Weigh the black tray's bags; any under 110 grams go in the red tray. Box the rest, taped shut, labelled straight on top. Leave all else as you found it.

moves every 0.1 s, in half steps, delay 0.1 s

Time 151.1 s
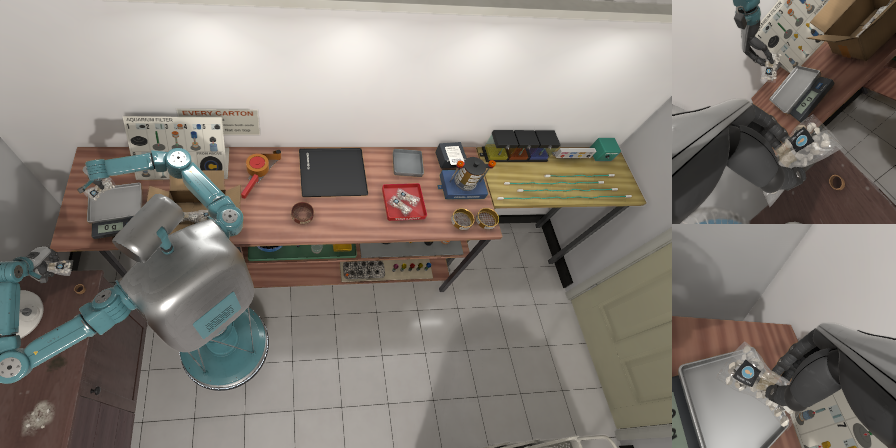C560 R296882498500600500431500573013t515528624i521556626m505558625e383840500 L283874404500600500502500400031t516480624i521434625m504434625e293851314

R506584502 L503572502
R508592503t500507499 L504578501
R505590504e502542507 L504576501
R503582502500502500500e500536503 L502560501
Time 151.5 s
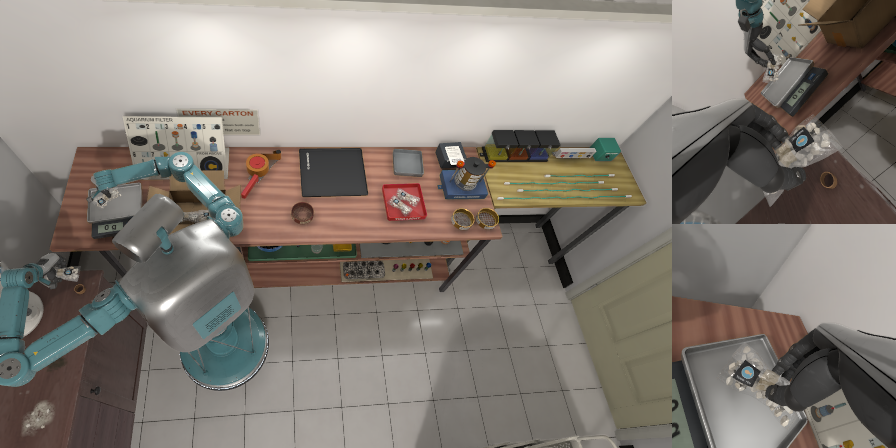C560 R297899499500600500431500573013t515528624i521556626m505558625e384849503 L283889404500600500502500400031t516480624i521434625m504434625e296848311

R503572500t500508498i500494498e498534499 L502540501
R501564498e497532498 L502520501
R500554500
R500544500
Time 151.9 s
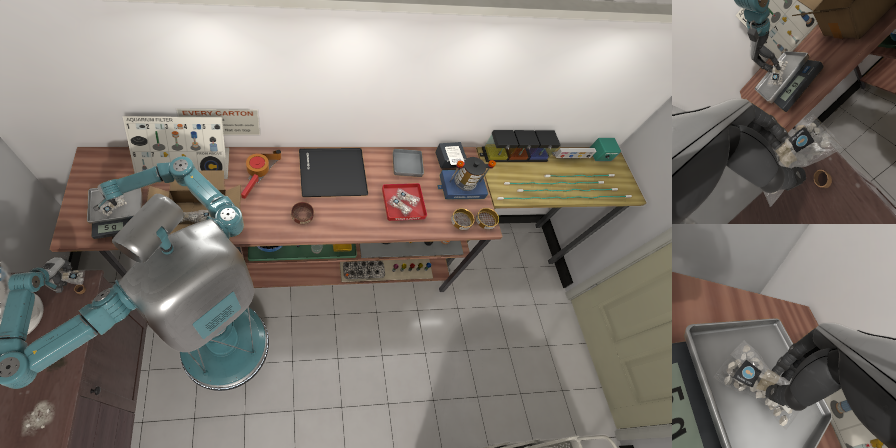C560 R297914499500600500432500573013t515529624i521555626m505558625e384856503 L284897404500600500502500400031t516480624i521434625m504434625e297848310

R500532500
R501520498t501500500i500502500m499505501
Rt500488501i500517501m499517501
Rt500480501i500526500m500519500
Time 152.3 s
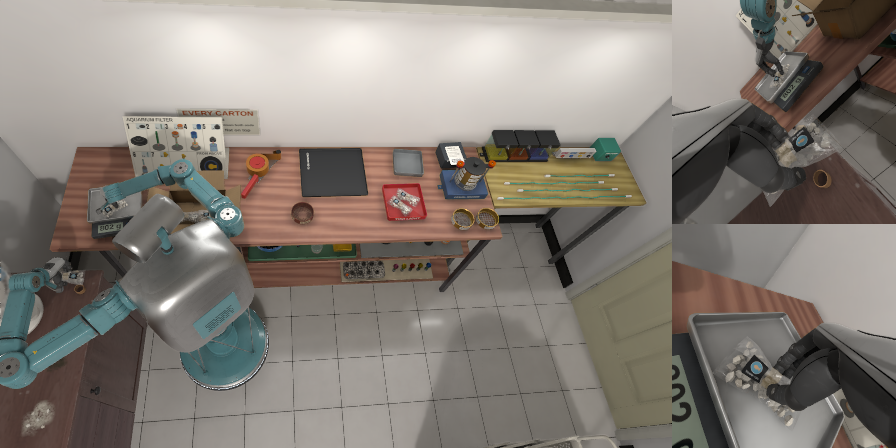C560 R297919499499600500432499573016t515530624i522559626m504562626e384860503 L284897404500600500502500400031t516480624i521434625m504434625e296848310

Rt500479500i499524498m500519499
Rt500480499i499514498m500512499
Rt501486499i500505499
Rt500496500
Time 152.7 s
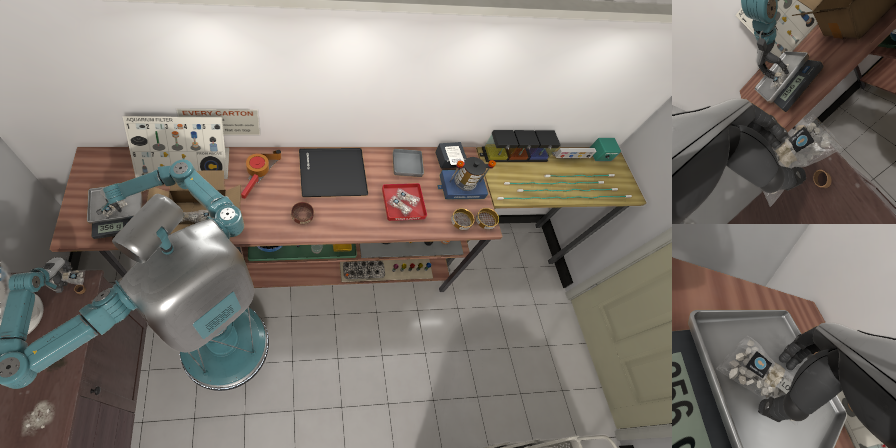C560 R297920499500600500432500573061t515508624i521584625m504583625e384861503 L284897404500600500502500400031t516480624i521434625m504434625e296848310

Rt500502500
Rt500505500i500499500
Rt500504500
hold
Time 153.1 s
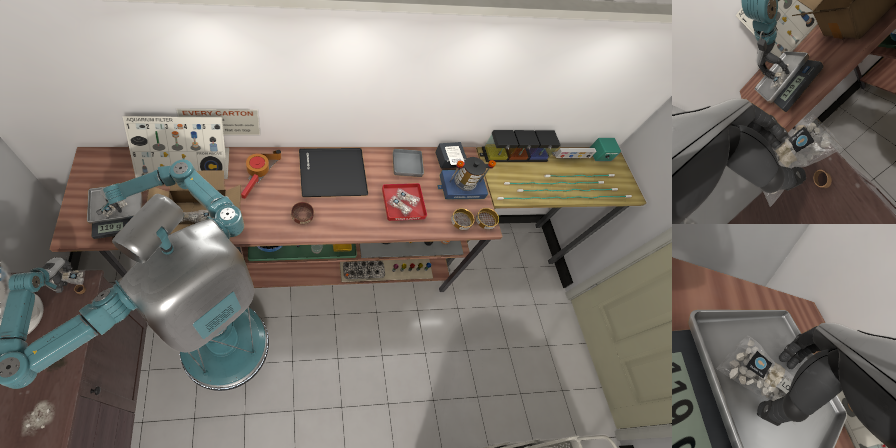C560 R297920499500600500432500573061t515508624i521584625m504584625e384861503 L284897404500600500502500400031t516480624i521434625m504434625e296848310

hold
R500502500t500504500i500497500m500497500
R500504500t500509500i500491500m500492500
R500504500t500513500i500487500m500488500
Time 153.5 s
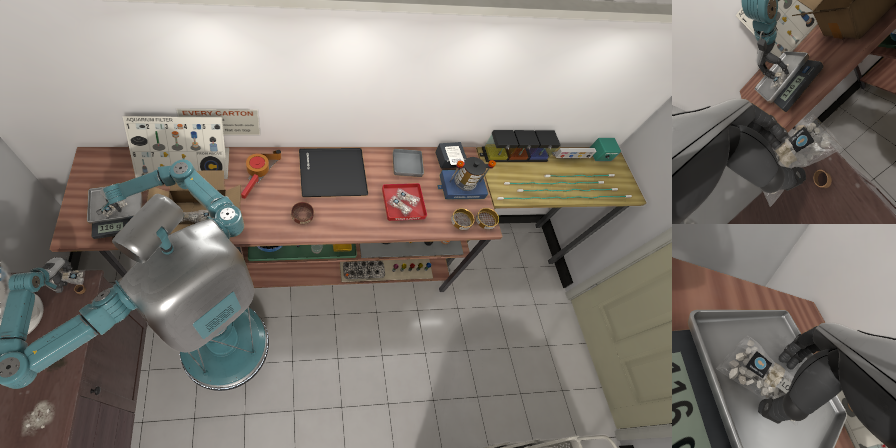C560 R297920499500600500432500573056t515511624i521582625m504583625e384861503 L284897404500600500502500400031t516480624i521434625m504434625e296848310

R500498500t500512500i500488500m500488500 L500496500500502500500
R500482500t500510500i500488500m500488500 L499478502500504500500
R500460500t500509500i500489500m500488500 L498456503500506500500
R504442495t500509500i500489500m500488500 L497428508500510500500
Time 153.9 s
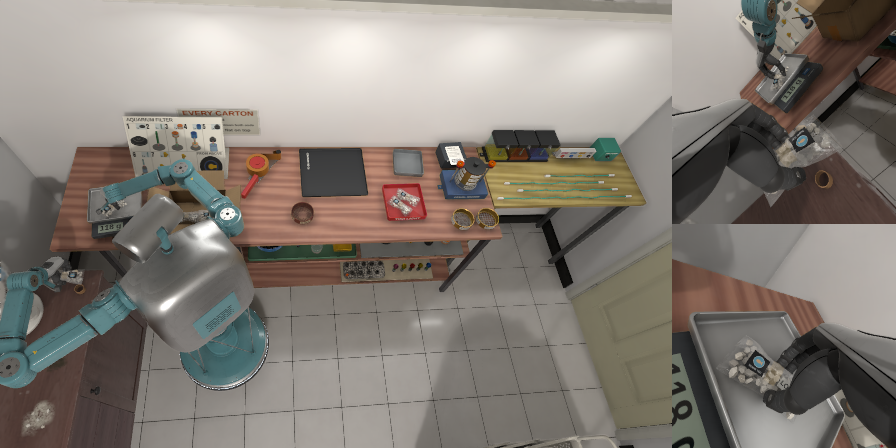C560 R297918499500600500432500573030t515523624i521567625m504568625e384860503 L284894404500600500500500400031t516480624i521434625m504434625e296849310

R508436486t500509500i500495500m500495500 L497406510500512500500
R520436468500502500500t500501500i500499500e508458506 L496392512500514500500
R535438449498506499500t500503499i500496499m500498499 L496390512500516500500
R543438438498508499500t500501500i500498500m500498500 L496388512500516500500
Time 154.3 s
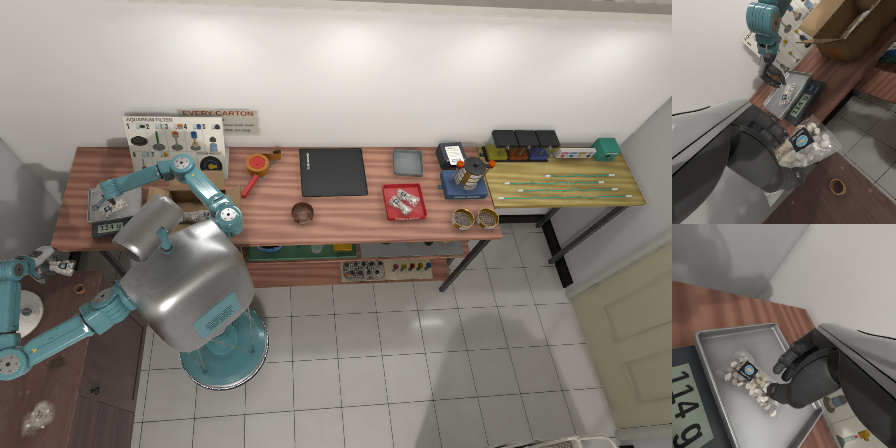C560 R300904494499600500433500574015t515531624i521560625m504561625e385853504 L283874407500600500491500400031t516480624i521434625m504434625e291853316

R546438434498508499500t500503500 L496390512500514500500
R544438433501508498500t500503500 L496390512500514500500e455486597
R546438432501508498500t500501500i500499500m500499500e496458489 L496390512498516499500e464466591
R544440433498506499500t500505499i500496499m500497499e494458485 L496388512497516500500e474444589
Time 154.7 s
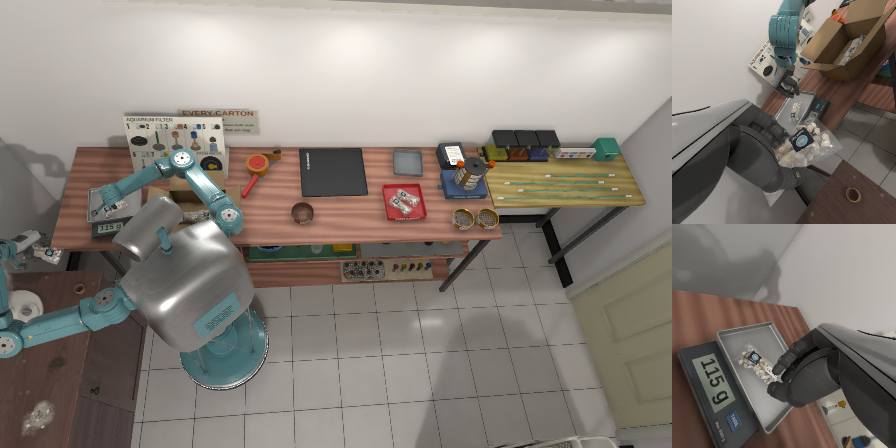C560 R310891480500600500437499578010t515534624i521558625m504559625e386846504 L282850409500600501480501402031t516480624i521434625m504434625e280855335

R539444439498506499500t500499500i500499500m500499500e494460485 L495390514499516502500e489426573
R532458452t500503499i500498499m500499499e495460484 L491392518500516500500e503412558
R523470467500504500500t500499501i500503501m500502501e498458486 L480400525500516500500e512408550
R511484483e503472490 L461430543502516501500e516418551
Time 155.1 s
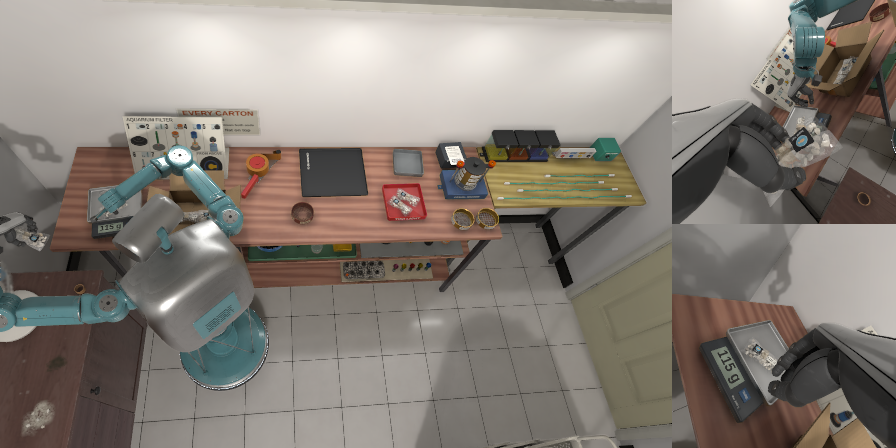C560 R318881469499600500440500580006t515536623i521556625m504557625e385837501 L280827412501600500468500405031t516480624i521434625m504434625e277840351

R504496495 L446462559502514501500e517436556
L446486557502510501500e515454549
L459496539500506503500e512472537
L478500518
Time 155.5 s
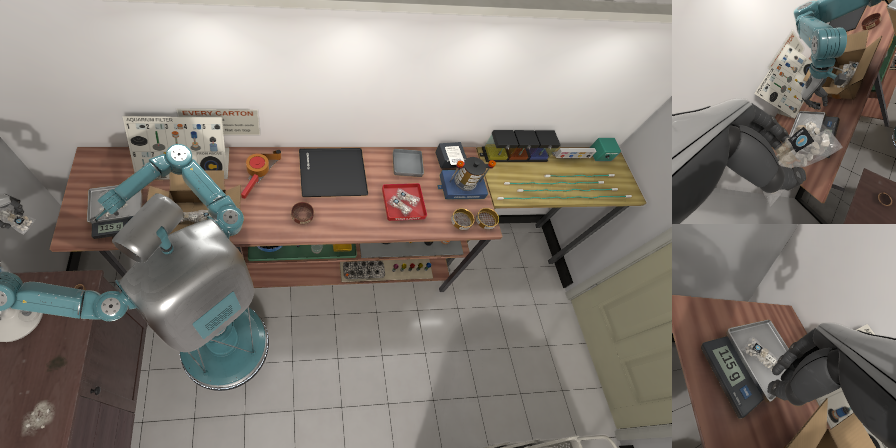C560 R318880468499600500441500581009t515535624i521559626m504559626e385833500 L270820423501600500459500409031t516480624i521434625m504434625e280825363

hold
hold
hold
hold
B499500497
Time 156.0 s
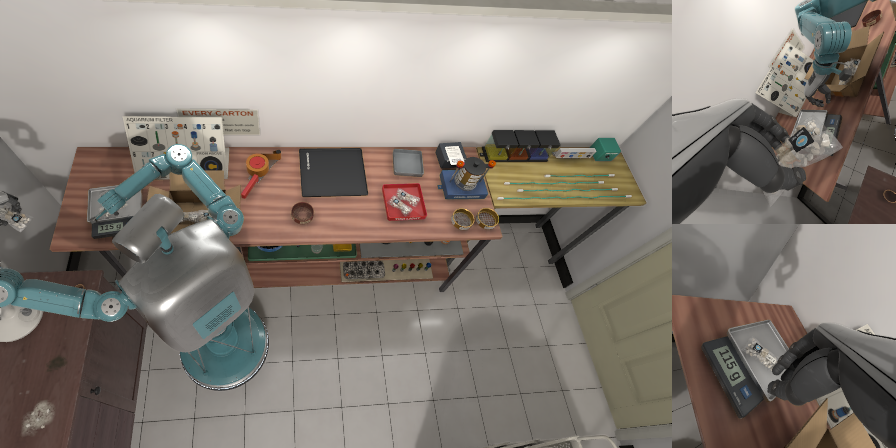C560 R318880468499600500441500581009t515535624i521559626m504559626e385833500 L268820425500600500458500409031t516480624i521434625m504434625e281824365

B498500487
B496502473
B493503460
B491503449
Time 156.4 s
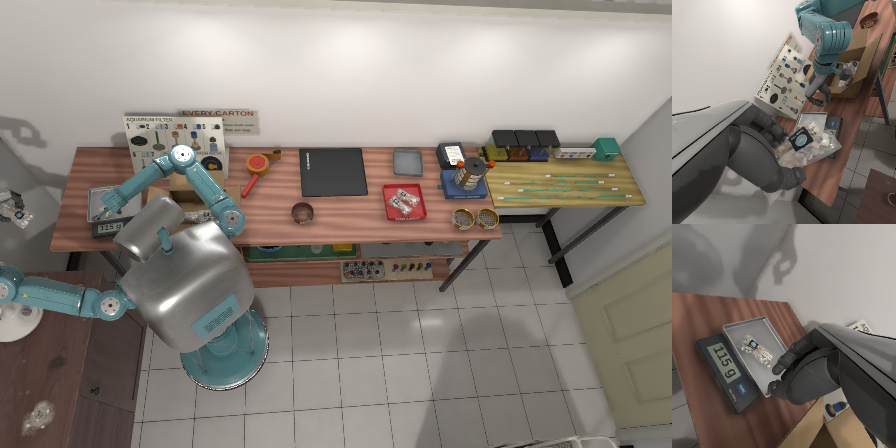C560 R321880470500600500443500582009t515535624i521559626m504559626e390833500 L269820428500600500456500410031t516480624i521434625m504434625e280824369

B490504440
B489505433
B488505429
B488505429
